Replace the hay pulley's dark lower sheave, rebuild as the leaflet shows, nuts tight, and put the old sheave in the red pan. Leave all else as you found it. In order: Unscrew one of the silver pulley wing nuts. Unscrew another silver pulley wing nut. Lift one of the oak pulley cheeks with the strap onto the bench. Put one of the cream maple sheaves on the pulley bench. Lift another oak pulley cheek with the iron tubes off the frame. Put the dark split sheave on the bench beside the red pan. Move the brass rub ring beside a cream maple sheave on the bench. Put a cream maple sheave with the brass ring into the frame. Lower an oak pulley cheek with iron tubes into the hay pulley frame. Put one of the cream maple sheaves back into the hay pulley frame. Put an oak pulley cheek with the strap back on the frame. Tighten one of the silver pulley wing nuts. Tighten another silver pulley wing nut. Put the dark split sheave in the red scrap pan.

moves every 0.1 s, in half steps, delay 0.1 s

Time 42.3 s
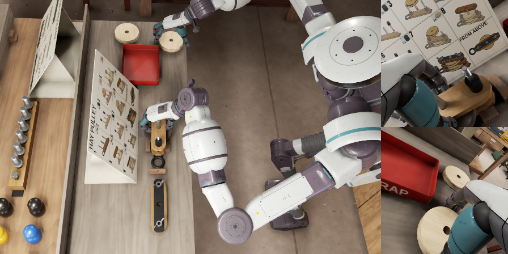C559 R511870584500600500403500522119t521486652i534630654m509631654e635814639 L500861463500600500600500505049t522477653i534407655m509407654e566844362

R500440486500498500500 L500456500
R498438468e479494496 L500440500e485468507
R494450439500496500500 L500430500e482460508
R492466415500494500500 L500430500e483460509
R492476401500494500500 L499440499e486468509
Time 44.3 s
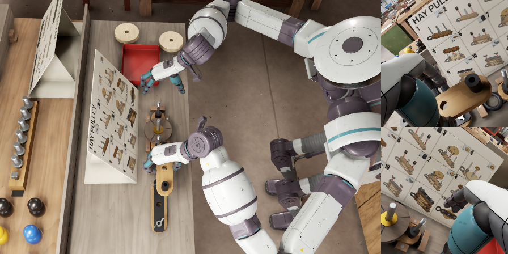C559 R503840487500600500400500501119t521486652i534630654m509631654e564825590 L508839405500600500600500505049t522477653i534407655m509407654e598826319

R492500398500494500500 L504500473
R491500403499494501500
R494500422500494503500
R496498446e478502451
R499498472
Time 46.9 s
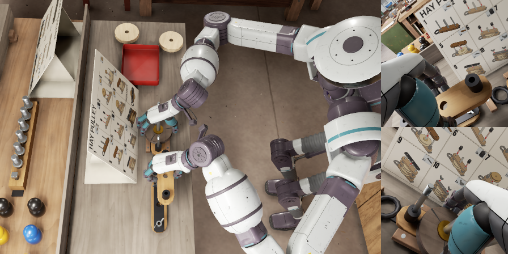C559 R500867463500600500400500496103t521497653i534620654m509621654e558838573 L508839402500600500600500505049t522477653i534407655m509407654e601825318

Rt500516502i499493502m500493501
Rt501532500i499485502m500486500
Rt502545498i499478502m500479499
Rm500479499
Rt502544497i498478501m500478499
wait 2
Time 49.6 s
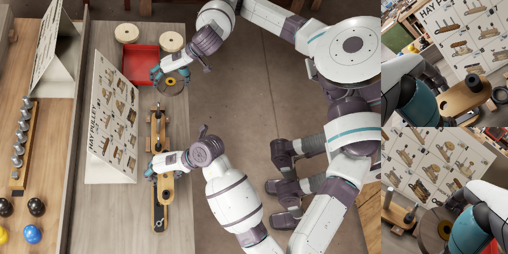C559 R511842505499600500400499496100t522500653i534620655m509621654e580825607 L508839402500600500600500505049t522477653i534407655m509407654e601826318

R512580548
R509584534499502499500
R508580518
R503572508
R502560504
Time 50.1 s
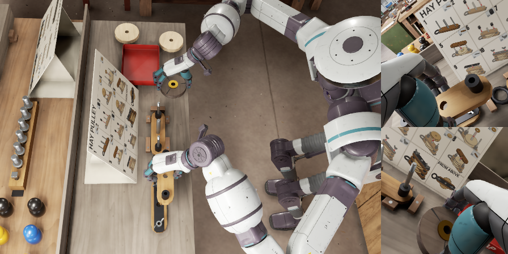C559 R514864514500600500400500497100t522500653i534620655m509621654e592833616 L508839402500600500600500505049t521477653i534408654m510407655e601826318

R501548501
R500534500 Lt504461488
R500522500
hold
R501502499
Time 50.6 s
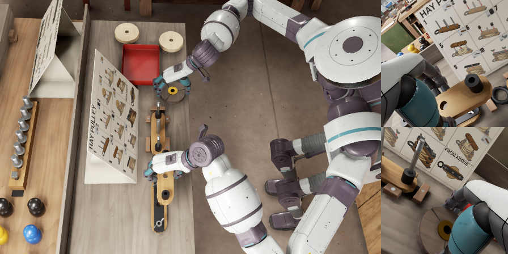C559 R514872514500600500400500497100t522500653i534620655m509621654e594836616 L508839402500600500600500505049t521477653i534408654m510407655e601826318

hold
R500502500
Rt502533499i498483501m500483499
Rt500511501i499494501m500494500
R500500500t500499500i500501500m500501500
hold
Ri500501500m500501500
Rt500501500m500501500
R500496500t500498500i500503500m500503500
R500486500t500493500i500507499m500507500
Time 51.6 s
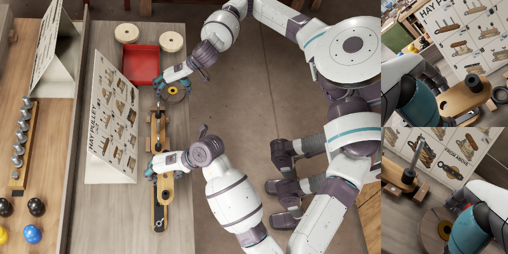C559 R514872514500600500400500497105t522497653i534622655m508623654e594836616 L508839402500600500600500505049t521477653i534408654m510407655e601826318

R500472500t500489498i499507499m500508500 Lt505461489m498522493
R501456499t500491498m500505500
R503446500t500496499
R503450500
R500464500
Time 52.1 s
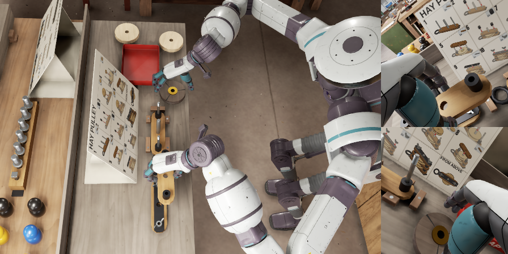C559 R514862514500600500400500497119t521486652i533630654m509631654e591832616 L508839402500600500600500505049t523477653i534408654m508408655e601826318

R500482500
hold
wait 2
Rm500498500
Ri497500500m499482500
Ri492500500m498443482
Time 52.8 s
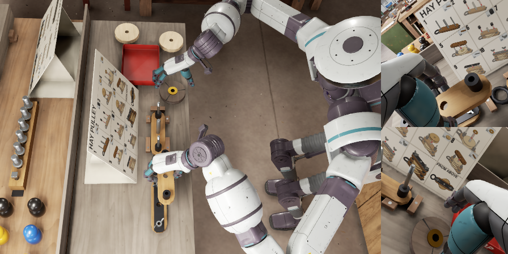C559 R514858514500600500400500497119t521486652i533630654m509629654e591831615 L508839402500600500600500505049t523477653i534408654m508408655e601826318

Ri491500500m499434458
Ri492499500m501448443
Rm502478457 Lt502460488m500520493
hold
Rm500499493
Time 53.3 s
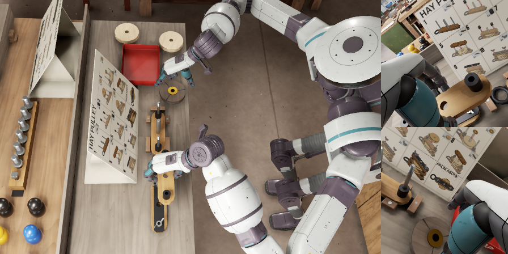C559 R514858514500600500400500497085t521486652i522628653m508555596e591831615 L508839402500600500600500505049t522477653i534408654m509408655e601826318

Ri499502499m500500498
R500502500t500503501i499497501
R500504500t500506501i499493501
R500504500t500509501i500491501
R500504500t500511501i500490500
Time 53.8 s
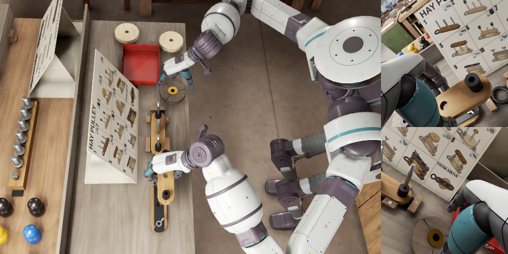C559 R514859514500600500400500497074t522493653i521619655m508555593e591831615 L508839402500600500600500505049t522477653i534408654m509408655e601826318

R501506501t500511500i500491500
R501506501t500511500i500490500
R500504500t500510500i500490498
R500504500t500509499i500490494
R500506500t500510494i501491488
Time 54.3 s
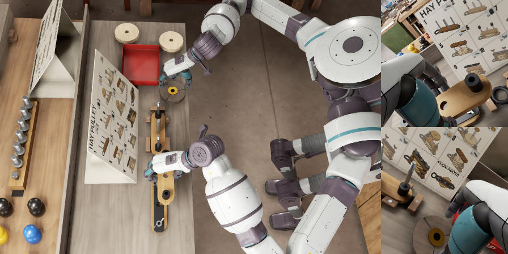C559 R514860514500600500400500497049t522509653i522603653m508555593e591832615 L508839402500600500600500505049t522477653i534408654m509408655e601826318

R500506503t501510487i502491484
R500504503t502510483i501497492
R500504500t501505489i501497492
R500506500t501504492i500500499
R500506500t501505496i500498501m500500499
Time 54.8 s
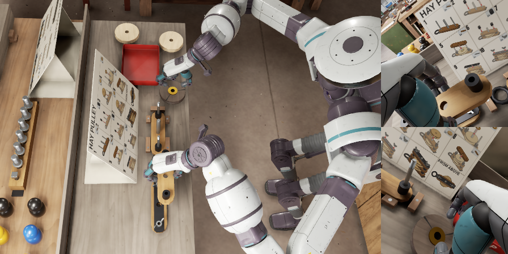C559 R514862514500600500400500497031t524522636i524594637m508555593e592832616 L508839402500600500600500505049t522477653i534408654m509408655e601826318

R500504500t500501498i500499498m500499500
R500504500t500499502i501498498m500499500
R501506501t500500503i501497498m500500498
R501506501t500500499i500500499m500501500
R500504500
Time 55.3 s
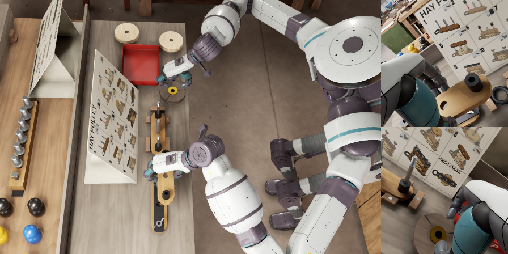C559 R514863514500600500400500497028t524524636i525591636m508554592e592833616 L508839402500600500600500505049t522477653i534408654m509408655e601826318

R500504500
R500504500m500500501
R500504500
R500506500
R500506500
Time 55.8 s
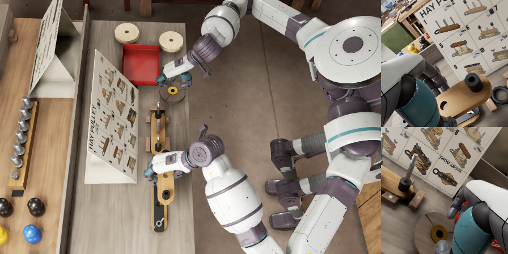C559 R514865514500600500400500497029t524524634i524592635m508555593e592833616 L508839402500600500600500505049t522477653i534408654m509408655e601826318

R501504501
R501504501
R500504500
hold
R500510500
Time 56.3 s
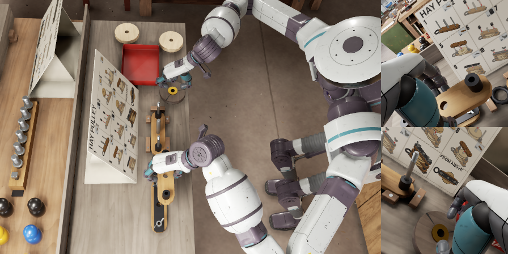C559 R514866514500600500400500497029t524524634i524592635m508555593e593834616 L508839402500600500600500505049t522477653i534408654m509408655e601826318

R501524501
R501528501
R500524500
R500516500
hold
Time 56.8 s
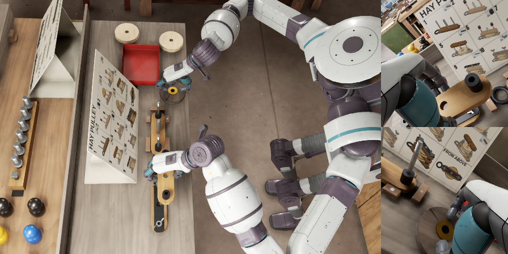C559 R514872514500600500400500497029t524524634i524592635m508555593e594836616 L508839402500600500600500505049t522477653i534408654m509408655e601826318

hold
Rt500501500i500498500
R500500500t500505500i500495500
Rt500508500i501492500
Rt500510499i501490500
Rt500510499i501489500
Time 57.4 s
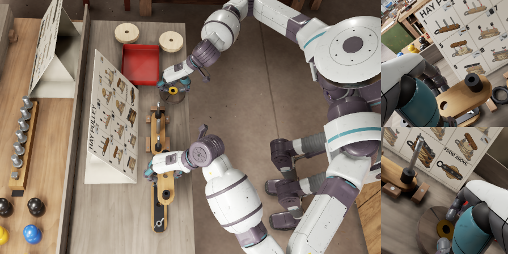C559 R514872514500600500400500497018t524531633i525584635m508555593e594836616 L508839402500600500600500505049t522477653i534408654m509408655e601826318

Rt500507500i501489500
Rt500505500i500495500
Rt500504500i500496500
Rt500495500i500499500
Rt501496499i501496499m500500498
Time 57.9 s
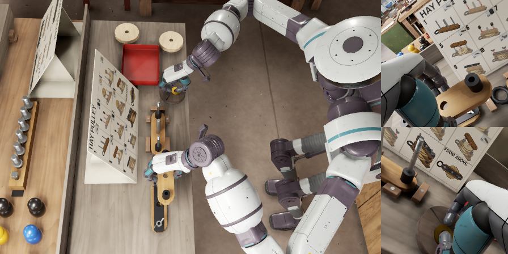C559 R514872514500600500400500497005t524539633i527575636m508555593e594836616 L508839402500600500600500505049t522477653i534408654m509408655e601826318

Rt501500499i501494498m500499496
Rt500502500i500499500m500499500
Rt499504501m500500502
Rt499505501i499503501
Rt500501500i500500499m500501500
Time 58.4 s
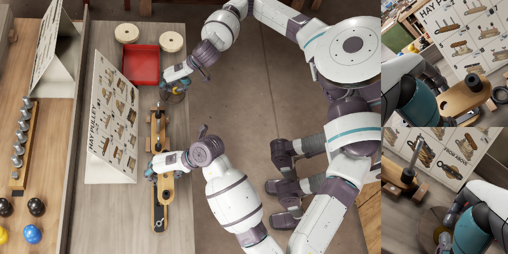C559 R514872514500600500400500497003t524540633i527573635m508554593e594836616 L508839402500600500600500505049t522477653i534408654m509408655e601826318

Rt501503499i501497499m500500497
Rt500502500i500501500m500500501
Rt500502500m500500501
hold
Rt500498500i499503500
R500498500t500494500i499505500
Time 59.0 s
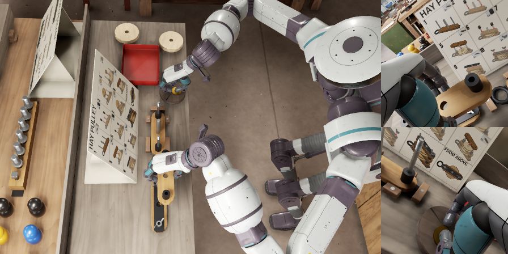C559 R514872514500600500400500497002t524542633i527574635m509554593e594836616 L508839402500600500600500505049t522477653i534408654m509408655e601826318

R500496500t500491500i499508500
Rt500489500i499510500
Rt500489500i499511500
Rt500489500i499511500
R500498500t500493500i499507500
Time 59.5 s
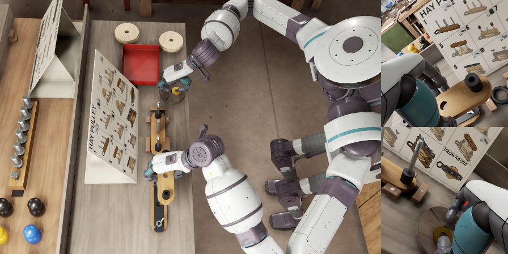C559 R514871514500600500400500497024t524527633i525589635m509554593e594836616 L508839402500600500600500505049t522477653i534408654m509408655e601826318

R500486500
R500472500
R501456499
R501446499
R500452497
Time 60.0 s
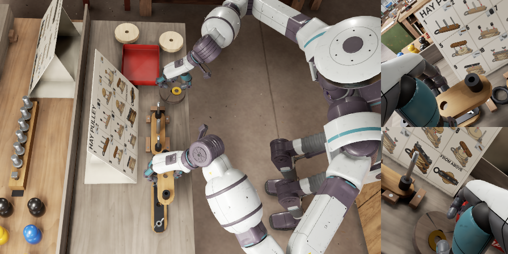C559 R514862514500600500400500497029t524524633i525592635m509554593e592833616 L508839402500600500600500505049t522477653i534408654m509408655e601826318

R498464496
R500484497
R500494500
hold
hold
R507516501
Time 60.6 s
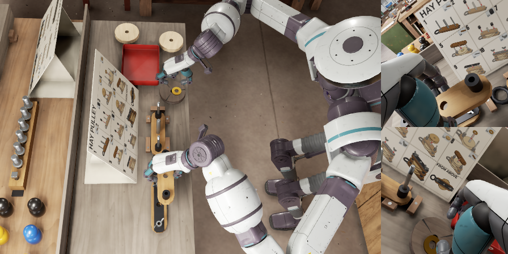C559 R514858514500600500400500497029t524524633i525592635m509554593e591831615 L508839402500600500600500505049t522477653i534408654m509408655e601826318

R517530502
R520536502
R520536502
R511536503
R503534500
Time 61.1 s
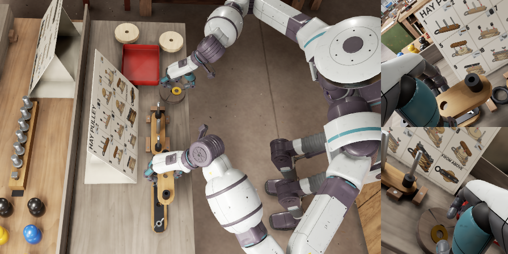C559 R518867514500600500400500497029t524524633i525592635m509554593e595834617 L508839402500600500600500505049t522477653i534408654m509408655e601826318

R500528500
R500520500
R501512501
hold
R500500500 Lt502460489i498520496m499521493
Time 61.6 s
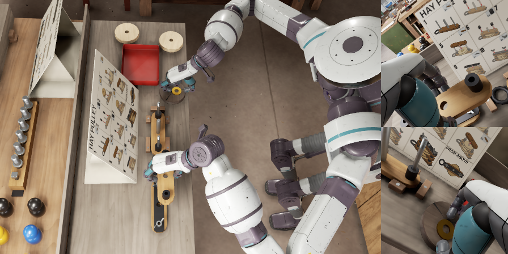C559 R518872514500600500400500497029t524524633i525592635m509554593e596836617 L508839402500600500600500505049t522477653i534408654m509408655e601826318

Rt500501500i500498500
Rt500505500i500495500
Rt500508500i501492500
Rt500511500i501490500
Rt500510500i501489500
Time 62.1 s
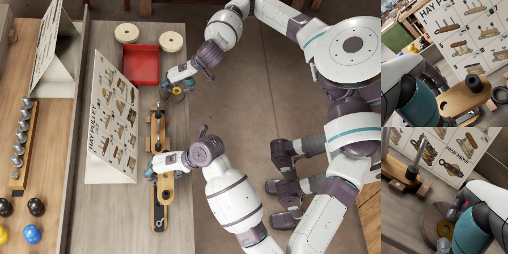C559 R518872514500600500400500497018t524531633i525585635m509554593e596836617 L508839402500600500600500505049t521478653i534408655m509408655e601826318

Ri501489500
Rt500505500i501495500
Rt500504500i500496500
Rt500495500i500499500
Rt500496499i500496499m500500498
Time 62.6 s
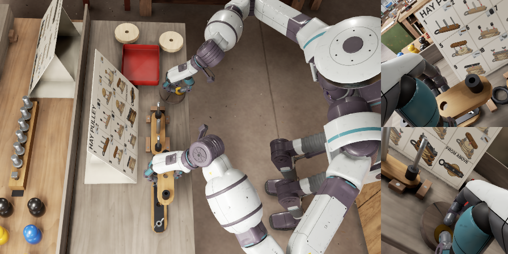C559 R518872514500600500400500497005t524539633i527575635m509554593e596836617 L508839402500600500600500505049t521478653i534408655m509408655e601826318

Rt500498500i500499500m500500501
Rt500503500m500500501
Rt500504500m500500501
Rt500506500
Rt500502499i500499499m500500499
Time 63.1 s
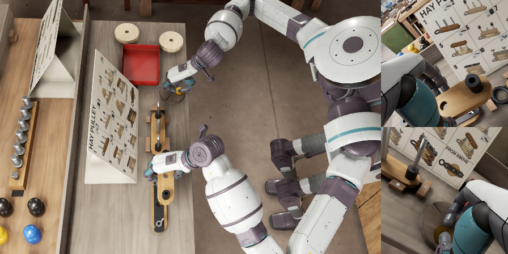C559 R518872514500600500400500497004t524540633i527574635m509554593e596836617 L508839402500600500600500505049t521478653i534408655m509408655e601826318

Rt500503499i500496499m500500496
Rt500500501i500501500m500500501
Rt500500501i500500501m500500501
Rt500501501i500502501
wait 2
R500498500t500499500i499503500
R500496500t500495500i499507500
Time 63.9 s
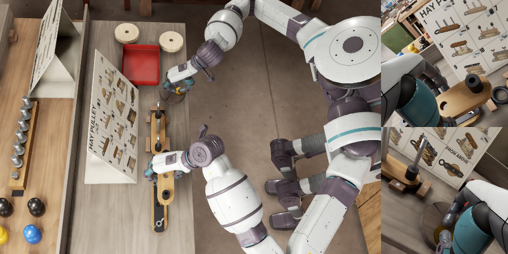C559 R518872514500600500400500497001t524543634i527573635m509554593e596836617 L508839402500600500600500505049t521478653i534408655m509408655e601826318

Rt500492500i499509500
Rt500490500i499510500
Rt500489500i499510500
R500498500t500489500i499510500
R500486500t500492500i499507500
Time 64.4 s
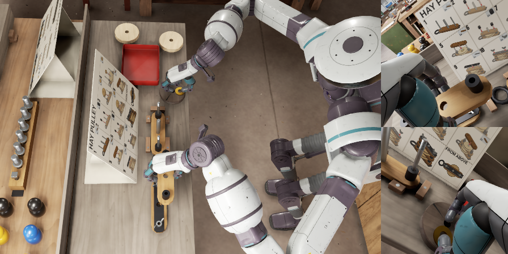C559 R518871514500600500400500497020t524530633i525587635m509554593e596836617 L508839402500600500600500505049t521478653i534408655m509408655e601826318

R500470500
R494454500
R487444499e479474491
R482452496
R482468496 Lt504460489
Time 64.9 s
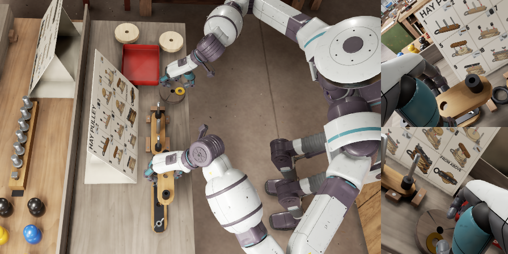C559 R516860514500600500400500497029t524524634i525592635m509554593e592831616 L508839402500600500600500505049t521478653i534408655m509408655e601825318

R489484497
hold
hold
hold
R516516501
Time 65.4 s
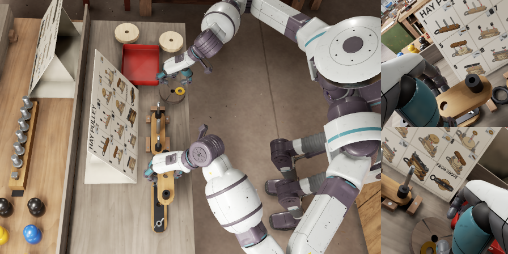C559 R514857514500600500400500497029t524524634i525593635m509554593e590831615 L508839402500600500600500505049t522478653i534408655m509408655e601826318

R530532504
R535538503
R534536502
R521536501
R507534501
